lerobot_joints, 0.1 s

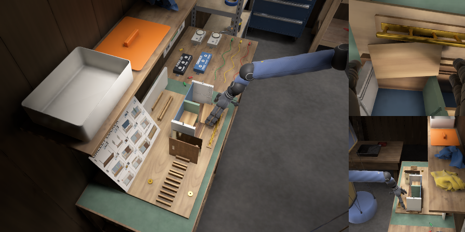R joints 65 61 -82 89 -51 -17 11, 863 -500 82, 40 8 -91, -15 99 2, 152, tips 0 -92 177, 15 91 178, -15 90 178. Torso joints 902. Base. Camera 615 493 1332, 28 -54 -79, -89 -45 -1
{"j1.pos": 65.1, "j2.pos": 61.2, "j3.pos": -82.1, "j4.pos": 88.8, "j5.pos": -51.2, "j6.pos": -16.7, "j7.pos": 11.0, "grip.pos": 100, "thumb_x.pos": 0.0, "thumb_y.pos": -92.2, "thumb_z.pos": 176.6, "index_x.pos": 15.2, "index_y.pos": 90.8, "index_z.pos": 178.3, "middle_x.pos": -15.2, "middle_y.pos": 90.4, "middle_z.pos": 178.1, "t1.pos": 902.3, "forward.pos": 0.0, "left.pos": 0.0, "turn_left.pos": 0.0}

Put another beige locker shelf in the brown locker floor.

{"j1.pos": 65.5, "j2.pos": 60.5, "j3.pos": -82.2, "j4.pos": 87.8, "j5.pos": -52.6, "j6.pos": -16.0, "j7.pos": 11.1, "grip.pos": 100, "thumb_x.pos": 0.0, "thumb_y.pos": -92.6, "thumb_z.pos": 176.3, "index_x.pos": 15.2, "index_y.pos": 90.7, "index_z.pos": 178.3, "middle_x.pos": -15.2, "middle_y.pos": 90.3, "middle_z.pos": 178.2, "t1.pos": 902.3, "forward.pos": 0.0, "left.pos": 0.0, "turn_left.pos": 0.0}
